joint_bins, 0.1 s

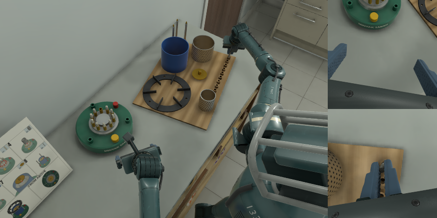R joints 110 114 -102 45 72 -71 27, 47 -877 65, -1 -34 -94, -100 4 -1, 8. L joints 103 12 -86 94 -90 57 -159, 462 -142 260, 27 -59 -76, -91 -42 0, 110. Torso joints 375. Base. Camera 358 297 1127, 2 -59 -81, -100 -6 2

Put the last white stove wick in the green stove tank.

127 130 138 138 121 119 132 0 129 128 129 127 129 129 127 255 125 128 128 128
